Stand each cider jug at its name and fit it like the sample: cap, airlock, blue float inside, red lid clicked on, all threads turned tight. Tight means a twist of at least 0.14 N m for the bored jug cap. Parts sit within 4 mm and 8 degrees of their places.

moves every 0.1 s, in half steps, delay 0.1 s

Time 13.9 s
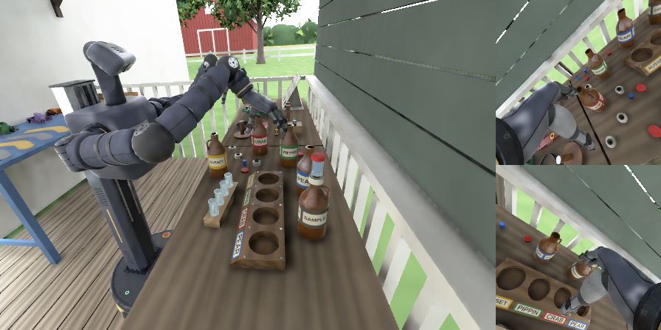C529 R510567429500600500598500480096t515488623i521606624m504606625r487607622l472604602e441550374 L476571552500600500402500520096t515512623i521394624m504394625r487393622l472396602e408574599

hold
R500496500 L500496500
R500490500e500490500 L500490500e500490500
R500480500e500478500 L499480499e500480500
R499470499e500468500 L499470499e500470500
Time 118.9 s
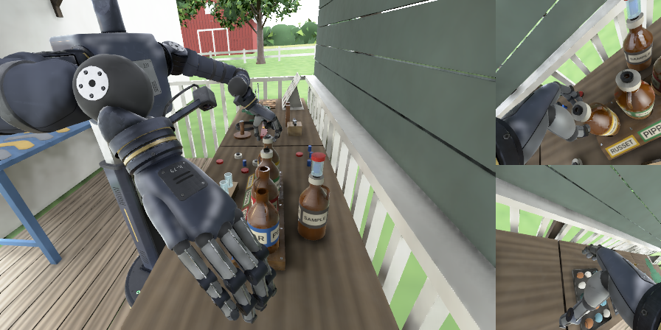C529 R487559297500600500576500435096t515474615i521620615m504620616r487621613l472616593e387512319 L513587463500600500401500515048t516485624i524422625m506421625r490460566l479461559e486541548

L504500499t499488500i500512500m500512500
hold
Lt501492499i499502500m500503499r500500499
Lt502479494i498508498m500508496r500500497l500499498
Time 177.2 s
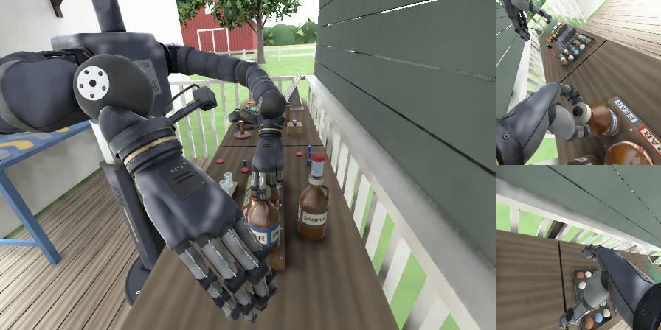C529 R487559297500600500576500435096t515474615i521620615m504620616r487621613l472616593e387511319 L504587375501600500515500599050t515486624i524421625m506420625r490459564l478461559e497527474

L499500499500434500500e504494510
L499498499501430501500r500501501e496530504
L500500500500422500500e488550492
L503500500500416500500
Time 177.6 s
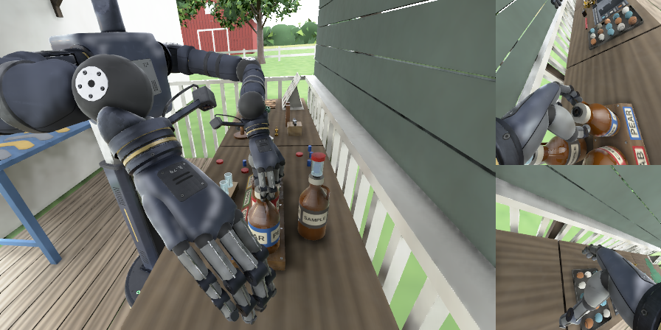C529 R487559297500600500576500435096t515474615i521620615m504620616r487621613l472616593e387511319 L504587375500600501464499593050t515486624i524421625m506420625r490460566l478461560e499526477

L501498499500408500500
L499500499500408500500t500498500i500501500m500501500
L499500499501420499500t500493500i500503500m500503499r500499499l500500499
L500500500501442499500t500498500i500501500m500501500r500499500l501500500
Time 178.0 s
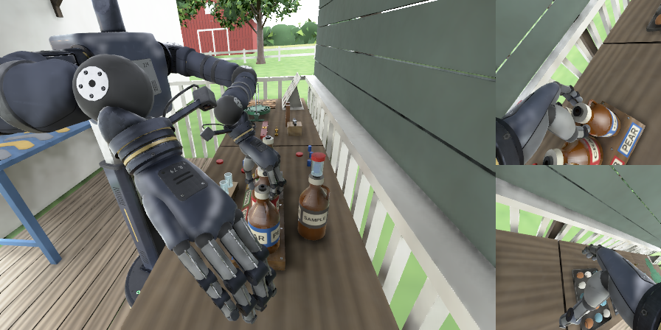C529 R487559297500600500576500435096t515474615i521620615m504620616r487621613l472616593e387511319 L504587374500600499414500551049t515485624i524421625m506421625r490460566l478461560e494532470

L501500501501470499500t500501500r500500501
Lr500500501
hold
hold
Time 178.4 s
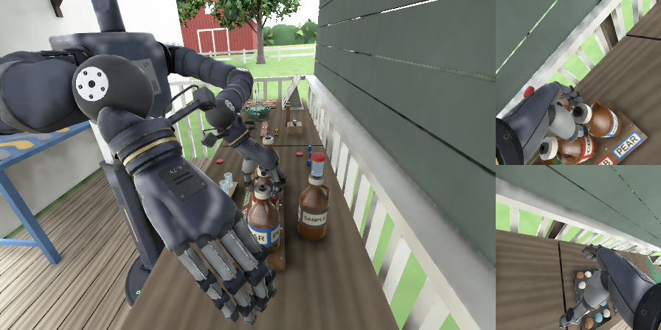C529 R487559297500600500576500435096t515474615i521620615m504620616r487621613l472616593e387511319 L504587374500600500406500533047t515484624i524422625m506421625r490460566l479461560e490533464

hold
Lt500496500i500504500m500504500
Lt500488500i500512500m500512500
L500500500t500497500i500501500m500501500
Lt501486497i499506499m500506498r500500498l500500498
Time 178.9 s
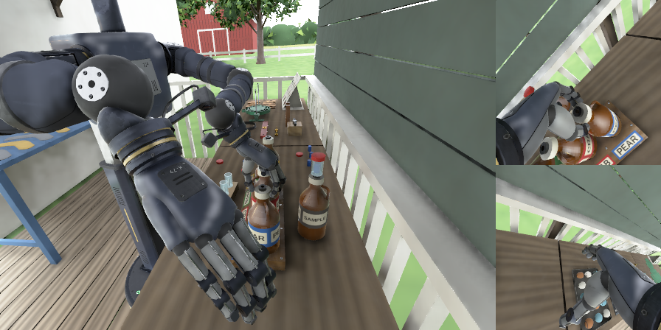C529 R487559297500600500576500435096t515474615i521620615m504620616r487621613l472616593e387511319 L504587374500600500406500533039t515481624i524426625m506426625r490460566l479461560e490533463

Lt502472491i498512496m500511495r500500497
Lt504463486i498519495m500517493l500500497
L503498500500506500500t503465487r500500497
L503498500500526500500t504464487i498520495m500518494r500500497l501500497
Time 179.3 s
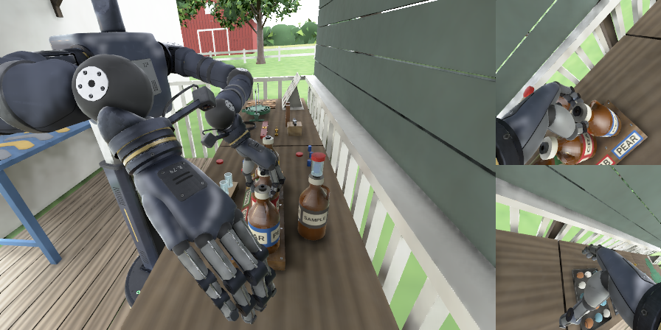C529 R487559297500600500576500435096t515474615i521620615m504620616r487621613l472616593e387511319 L504588374500600500406500533034t515477624i524428625m506428624r490460564l479461558e490533463

L503498500499550501500e524490538
L501500501499576501500t504463486r500500497l500499498
L500500500500592500500l500500498
L500500500500592500500r499500497l500500498e524480543
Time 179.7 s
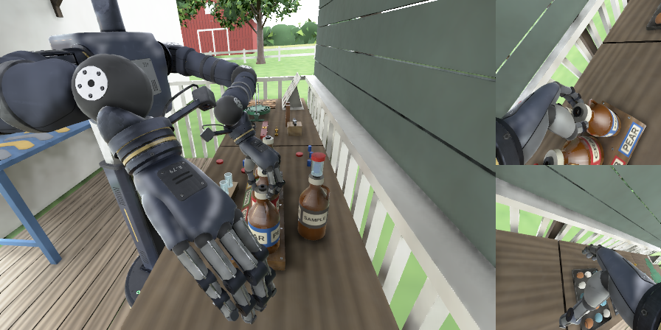C529 R487559297500600500576500435096t515474615i521620615m504620616r487621613l472616593e387511319 L504588374500600500424500564034t515478624i525429625m506428624r491460560l479460555e495532471

L499500501499586501500e520458525
L499500501499578501500r500499498l500499498e514450509
L499500501499570501500e504474499
L500500500499566501500
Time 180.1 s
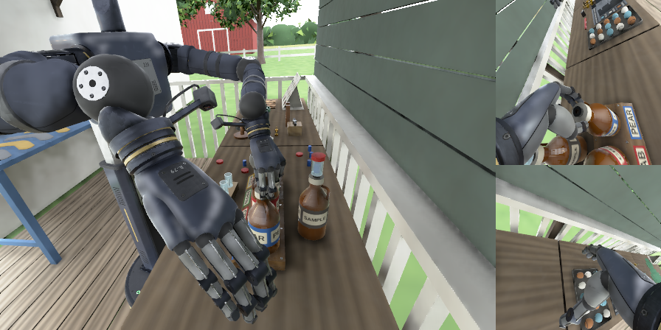C529 R487559297500600500576500435096t515474615i521620615m504620616r487621613l472616593e387511319 L504588375500600501479499598034t515477624i525428625m506428625r490460558l479460552e499524477

L500500500499566501500t505463486r499499499l500499499
L499500501499570499500
L501500501499574499500
L500500500500572500500r500498499
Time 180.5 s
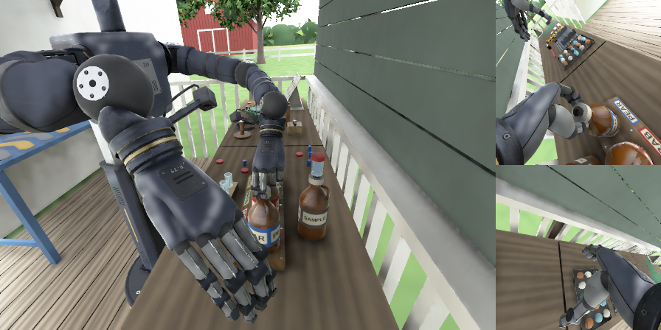C529 R487559297500600500576500435096t515474615i521620615m504620616r487621613l472616593e387511319 L504588375500600500529500596033t515477624i525428625m506428625r490459556l478459551e496529473

L500500500500564500500t504466488i497517495m499516495r500499500
L499500501499544499500t502484496i499508498m500507498
Lt500501500i500499500m501500500r500501500
Lt500502500i501498500m501498500r500501500
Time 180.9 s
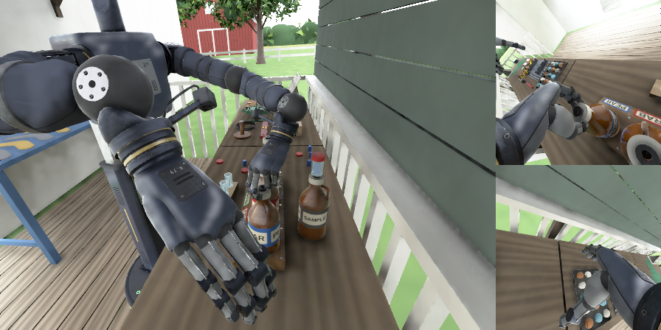C529 R487559297500600500576500435096t515474615i521620615m504620616r487621613l472616593e387511319 L504588374499600500568501573034t515477624i524428625m505428625r490458556l478459551e488530459

Lt500502500i500497500m500497500
Lt500502500i500496500m500496500
Lt501507500i500495500m500494500r500501502l500501501
Lt501505500i499497500m500496500r500501506l500502505
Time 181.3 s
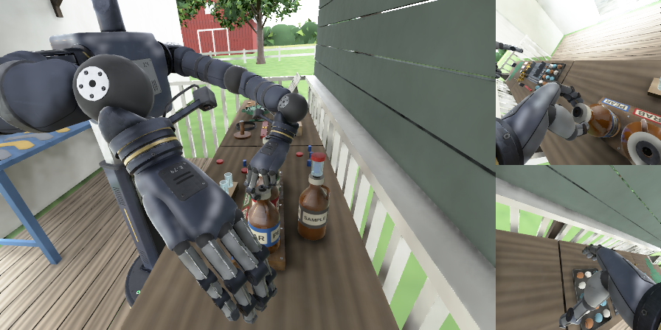C529 R487559297500600500576500435096t515474615i521620615m504620616r487621613l472616593e387511319 L504588375500600500569500572041t514481624i525425625m506424625r490458556l478459551e488530459

Lt500503500m500499500r500501505l500501504
hold
Li500499500m500500501r500500502l501501503
L501500501500482500500m500499500r500500502
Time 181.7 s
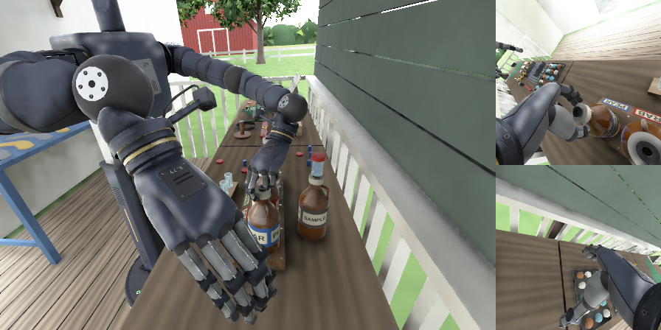C529 R487559297500600500576500435096t515474615i521620615m504620616r487621613l472616593e387511319 L504588375500600500569500572049t515486624i524422625m506421625r490460561l478460555e488530459

L500500500500458500500r500500502l501501503e536500557
L500500503500440500500r500500502
L500498503500430500500r500500502l500500502
L499498501500426500500r500500502
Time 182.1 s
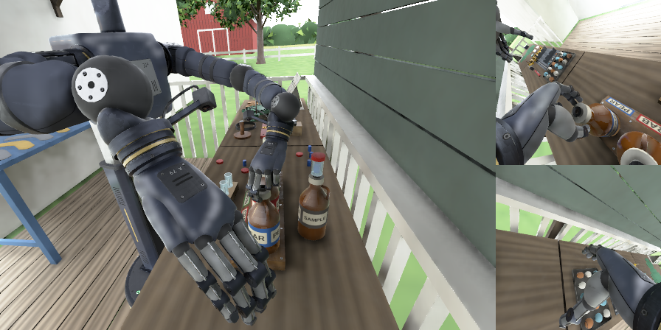C529 R487559297500600500576500435096t515474615i521620615m504620616r487621613l472616593e387511319 L504588375500600500546499589049t515486624i524421625m506420625r490460564l479461558e494530469

L497498500499430501500e521458532
L497498497499434501500e512466516
L499500499501434501500e504492510
L497500500501430501500e496530501
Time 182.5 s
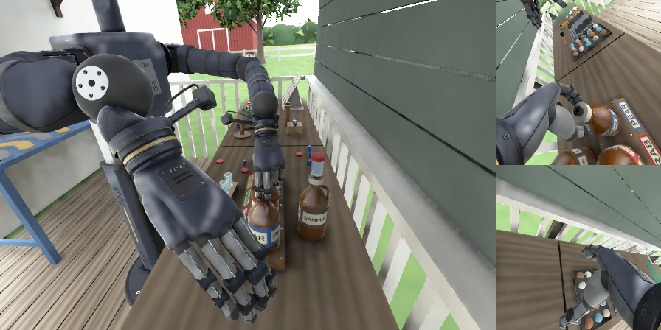C529 R487559297500600500576500435096t515474615i521620615m504620616r487621613l472616593e387511319 L504588375500600500495500600049t515485624i524421625m506420625r490460566l479461560e499523477

L500500500500422500500e487554495
L501500499499414499500e480548475
L501500499500406500500
L500498497500408500500t500499500i500501500m500501500
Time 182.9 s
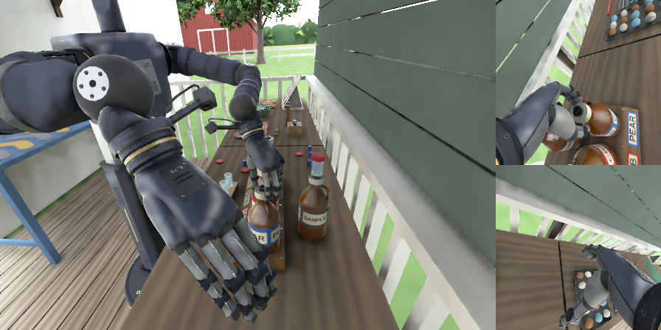C529 R487559297500600500576500435096t515474615i521620615m504620616r487621613l472616593e387511319 L504588375500600500441500581049t515485624i524421625m506420625r490460566l479461560e497532475

L499500499501422499500
L500500500501446499500
L501500501501474499500m500501500
hold
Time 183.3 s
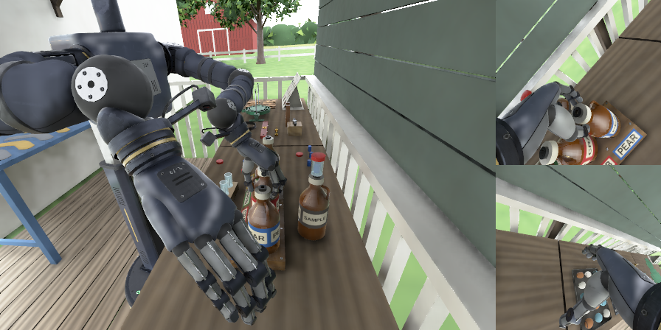C529 R487559297500600500576500435096t515474615i521620615m504620616r487621613l472616593e387511319 L504587374500600499407500536048t515485624i524422625m506421625r490460566l479461560e491534464

hold
hold
L499500501501500501500t500493500i500507500m500507500
L499502501500504503500t500488500i500512500m500512500e504496504
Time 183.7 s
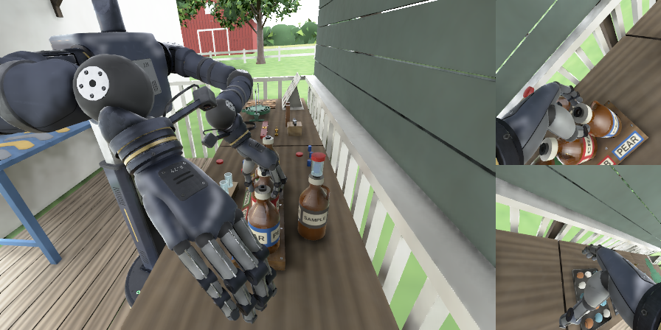C529 R487559297500600500576500435096t515474615i521620615m504620616r487621613l472616593e387511319 L504588374501600500406501533048t515485624i524422625m506422625r490460566l479461560e490534464

L500500500499526501500t500496500i500501500m500501500e515494522
L499500501500552500500t501485497i499506499m500505498r500500498l500499498
L499502501500576500500t503470491i498512497m500512495r500500497l501500497
L501500501500590500500t504463486i498519495m499518493l501499497e529488555
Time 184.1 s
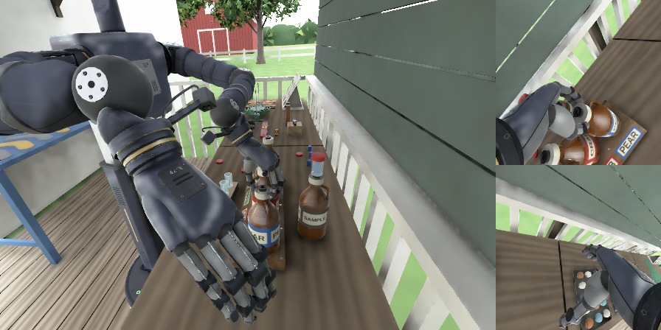C529 R487559297500600500576500435096t515474615i521620615m504620616r487621613l472616593e387511319 L504588374500600500414500552037t515479624i524427625m506426625r490460565l478461559e493534468

L501500501499592501500r500500497l501499497
L500500500499588501500t503463486i497521494m500520493r500500497e519468529
L500500500499580501500t503464486l500500498e512458508
L500500500499572501500m500520493r500500497l500500498
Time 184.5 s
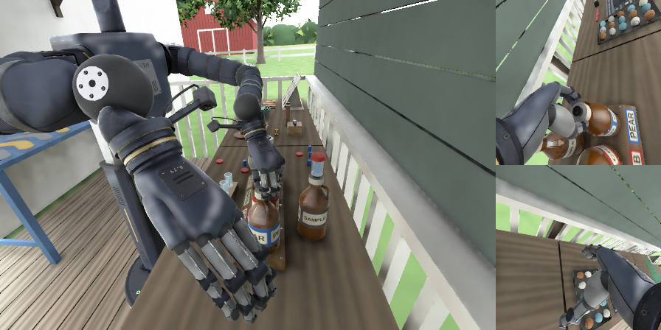C529 R487559297500600500576500435096t515474615i521620615m504620616r487621613l472616593e387511319 L504588375500600501466499594033t515476624i524428625m505427625r490460561l479460555e498529477

L500500500500568500500l500500498
L501500501499568499500
L501500501499572499500t503463485m500519493r500499498l500499498
L501500501500574500500
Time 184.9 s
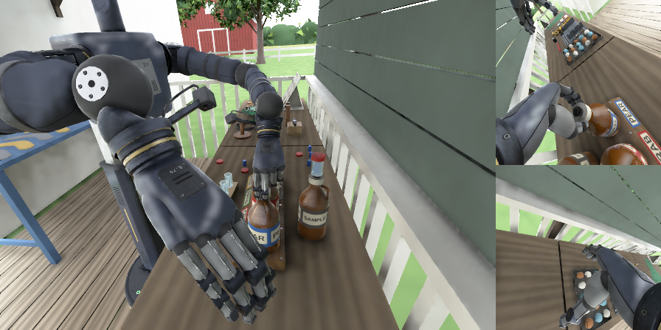C529 R487559297500600500576500435096t515474615i521620615m504620616r487621613l472616593e387511319 L504588375500600500518500598033t515477624i523428625m505428625r490460559l479460553e497530475

L500500500500570500500
L500500500500562500500t502470490i498517496m500516495
L499500501500538500500t501488498i499506499m500506499
L499498501500514500500t500501500i500499500m500499500
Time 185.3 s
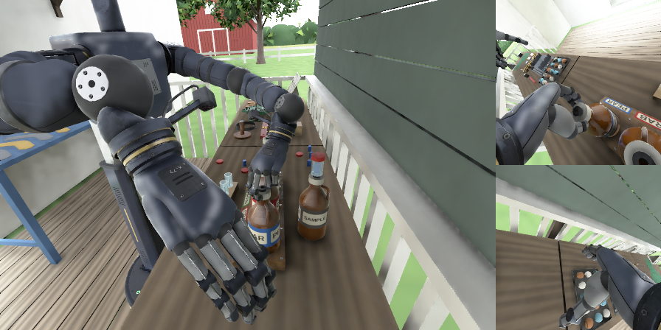C529 R487559297500600500576500435096t515474615i521620615m504620616r487621613l472616593e387511319 L504588375499600500565500576033t515477624i523428625m506428625r490459557l478459552e489532461

Lt500501500i500498500m500498500
Lt500502500i500497500m500497500
Lt500503500i500496500m500496500
Lt500507500i500494500m500494500r500501503l500501502
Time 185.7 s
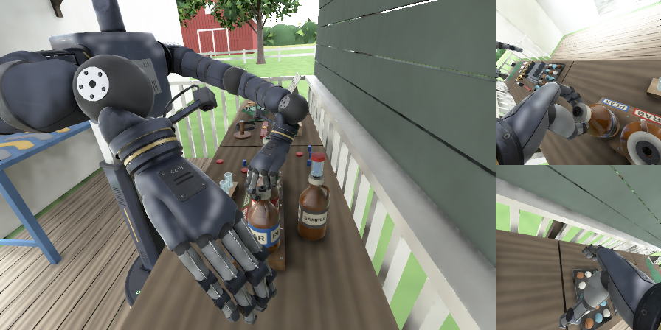C529 R487559297500600500576500435096t515474615i521620615m504620616r487621613l472616593e387511319 L504588375499600500569500572039t515480624i524425625m505425625r490459557l478459552e487531458

Lt500505500i500498500m501496500r500501506l500502505
Lm501500500l500501504
Li500501500
L501500501499498499500t500501500i500499500m500501500r500500502l500500502
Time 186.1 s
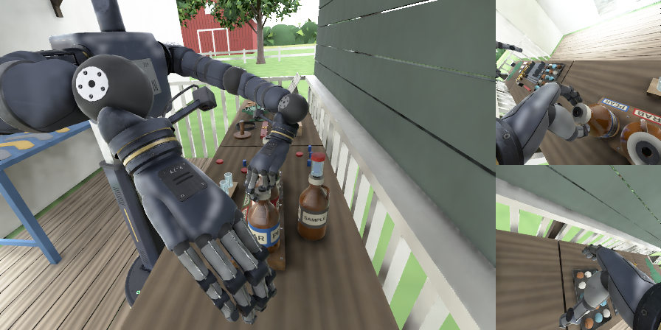C529 R487559297500600500576500435096t515474615i521620615m504620616r487621613l472616593e387511319 L504588375499600501569500572049t515485624i523422626m506420625r491460562l478461556e487531458

L501500501499478499500m500499500r500500502e525504536
L501500501500452500500
L500500503500436500500r500500502l501500502
L499500501500430500500e533490562
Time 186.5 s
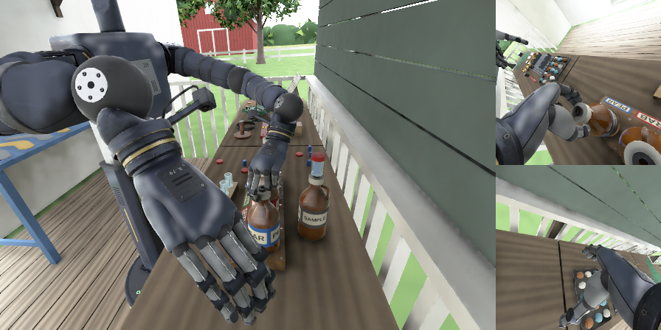C529 R487559297500600500576500435096t515474615i521620615m504620616r487621613l472616593e387511319 L504588375500600500555499583049t515486624i524421625m506421625r491460564l478461557e492532466

L497498500499428501500
L496498498499428501500l500500501
L497500500500432503500e512478519
L499500499501432501500e501506507
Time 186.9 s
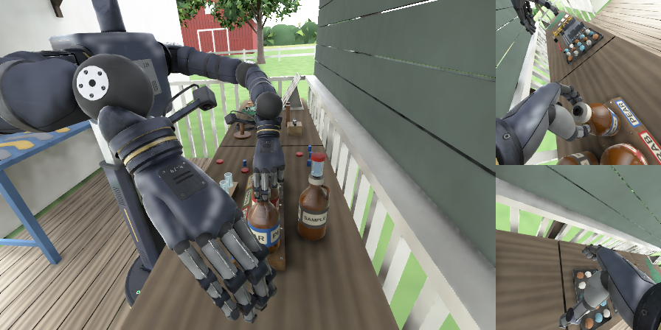C529 R487559297500600500576500435096t515474615i521620615m504620616r487621613l472616593e387511319 L504588375500600500504500600050t515486624i523421625m506421625r491460566l479461559e498528477

L500500500500424500500e490544501
L500500500500416500500e482552487
L501500499500408500500
L500498497501404499500t500499500
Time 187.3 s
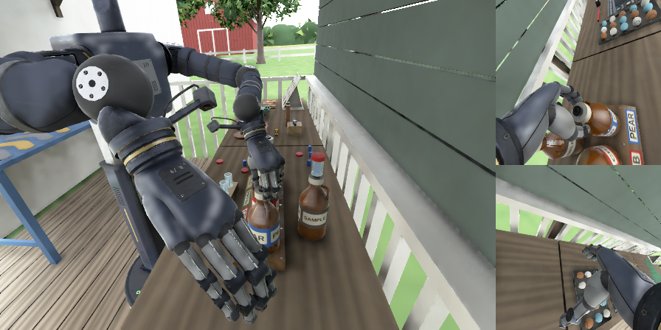C529 R487559297500600500576500435096t515474615i521620615m504620616r487621613l472616593e387511319 L504588375499600500450500587050t515486624i523421625m506420625r491460566l479461560e497534477

L499500499501414499500i500501500m500501500
L500500500501430499500
L501500501501456501500
hold
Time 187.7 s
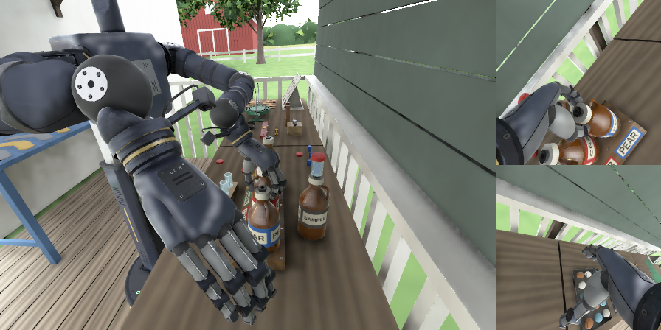C529 R487559297500600500576500435096t515474615i521620615m504620616r487621613l472616593e387511319 L504588374500600500409500540049t515485624i523421626m506421625r491460566l479461560e490537466

hold
L500500503501500499500
hold
L499500499
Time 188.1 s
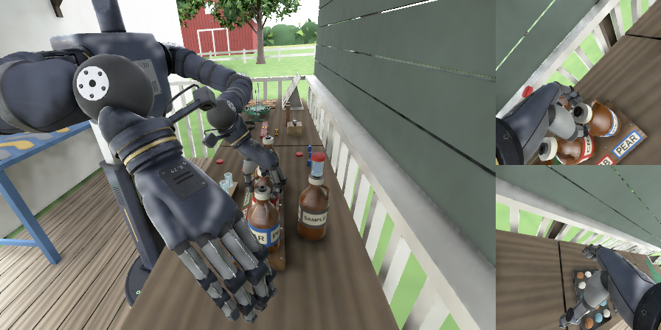C529 R487559297500600500576500435096t515474615i521620615m504620616r487621613l472616593e387511319 L504588375500600500406500534048t515485624i523422626m506421625r491460566l479461560e489537464

hold
Lt500498500i500503500m500503500
L499500501t500489500i500511500m500511500
Lt500488500i500512500m500512500
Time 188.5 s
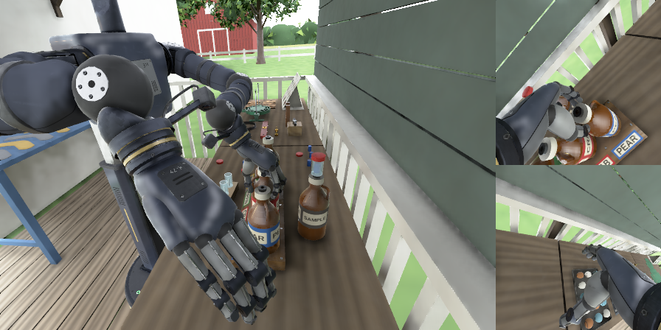C529 R487559297500600500576500435096t515474615i521620615m504620616r487621613l472616593e387511319 L504588374500600500406500534047t515485624i523422626m506422625r491460566l479461560e489537464

Lt501493499i500504499m500504499
Lt502481495i499508497m500508496r500499498l500500498
Lt503467488i498515495m499514493r500500497
Lt504463486i498518495m499517493l501500497
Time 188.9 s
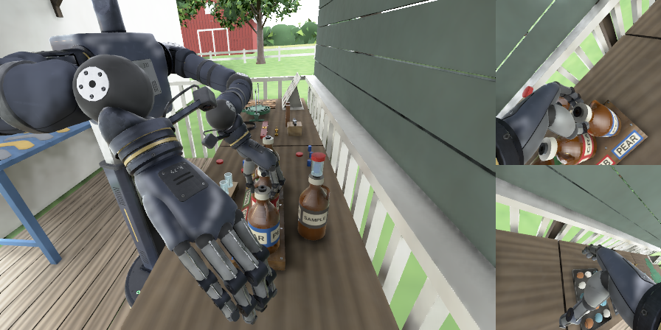C529 R487559297500600500576500435096t515474615i521620615m504620616r487621613l472616593e387511319 L504588374500600500406500534036t515479624i524428625m506428625r491460566l479461559e489537464

L500498500500514500500t504463486i498521495m499519493r499500497e509492513
L500498500500534500500i497521494m500519493r500500497l501499498
L500498500500542500500t503464486i497521494r500500497l500500498
L500498500499542501500t503463485r500500497l500500498
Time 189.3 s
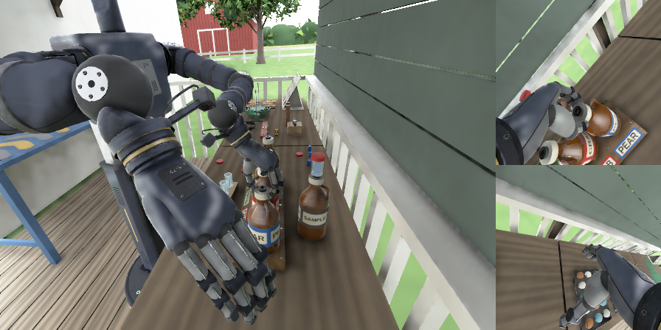C529 R487559297500600500576500435096t515474615i521620615m504620616r487621613l472616593e387511319 L504588374500600501411500545033t515477624i524428625m505429625r490460562l479460556e491536466

L500498500497530500500
Lr500499497l500499498
hold
L500498500
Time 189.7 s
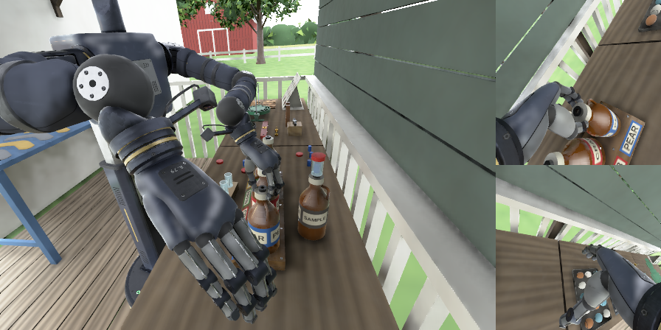C529 R487559297500600500576500435096t515474615i521620615m504620616r487621613l472616593e387511319 L504588374500600500422500563033t515477624i523428625m505429625r490460559l479460554e493536471

L500498500500502500500r499499499l500499498
L500500500500522500500
L500504500500546500500
L499506501500570500500r500499499
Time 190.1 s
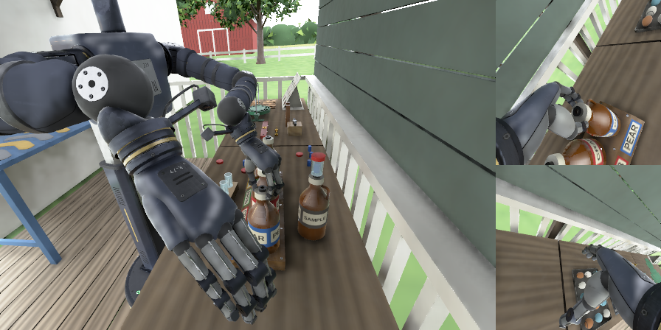C529 R487559297500600500576500435096t515474615i521620615m504620616r487621613l472616593e387511319 L504588374500600500427500568033t515477624i523428625m505429625r490459557l478459551e494536472

L499508501501586501500
L499508501501592501500
L499508501500594500500
L500508500500594500500
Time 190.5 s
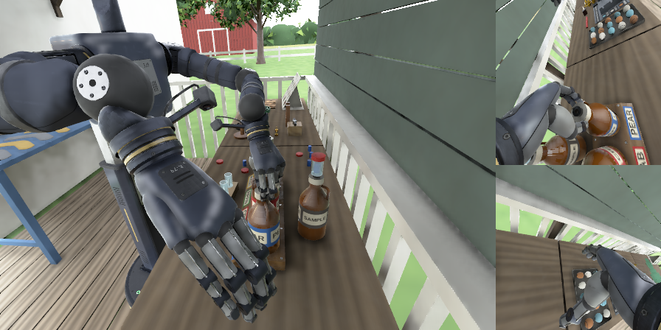C529 R487559297500600500576500435096t515474615i521620615m504620616r487621613l472616593e387511319 L504589375500600501479499598033t514477624i523428625m505428625r490458556l478459551e497535478

L499506501501594501500
L499508501500590503500
L496508501499580501500t499463486i498522494r500499500
L496508501500562500500
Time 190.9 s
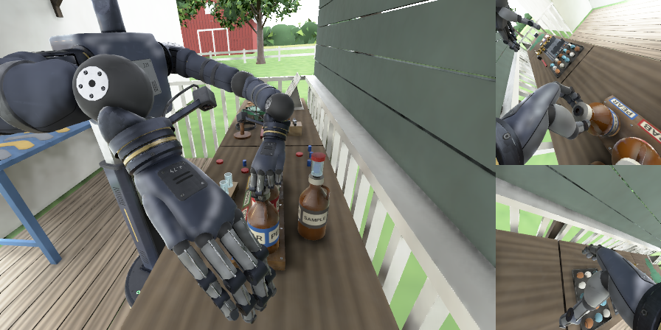C529 R487559297500600500576500435096t515474615i521620615m504620616r487621613l472616593e387511319 L504589374500600500546500589033t520477624i523427625m505430625r490458556l478459551e492536468

L496508504501534501500t495463485m501516494
hold
Lt494463485
hold
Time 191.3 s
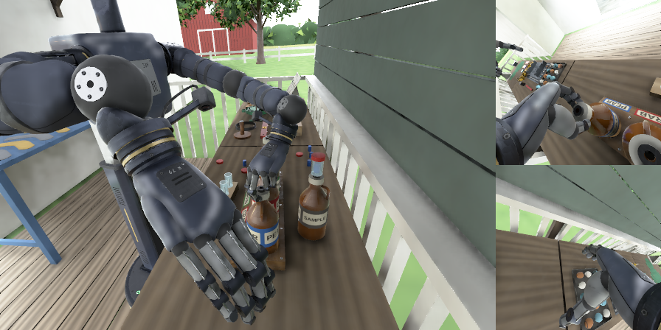C529 R487559297500600500576500435096t515474615i521620615m504620616r487621613l472616593e387511319 L504589374500600499568501573033t520477624i523427625m505430625r490457556l478459551e487534459

L501500501500500500500
Lt495464486
hold
hold
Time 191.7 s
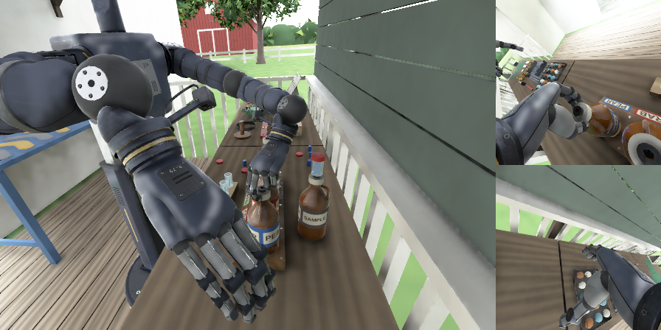C529 R487559297500600500576500435096t515474615i521620615m504620616r487621613l472616593e387511319 L504589374500600499568501573033t514477624i524428625m506429625r490457556l478459551e487534459

hold
L500500500500500500500t501463485i498519494m500518493
hold
hold
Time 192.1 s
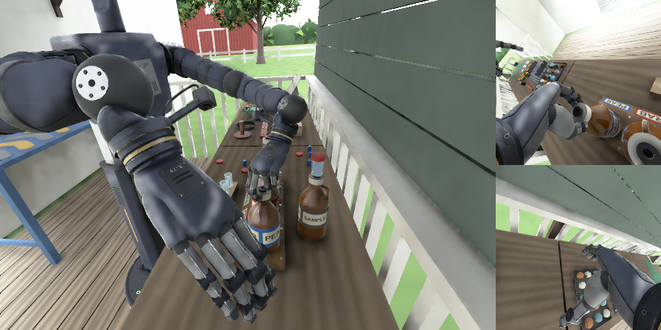C529 R487559297500600500576500435096t515474615i521620615m504620616r487621613l472616593e387511319 L504589374500600499568501573033t513477624i524429625m506429625r490457556l478459551e487534459

hold
Lt501474492i498513497m499512496
Lt500494499i500503499m500503499
Lt500501500i500499500m500499500
Lt500502500i500498500m500498500
Lt500503500i500497500m500497500
Lt500506500i500495500m500495500r500500501l500500501
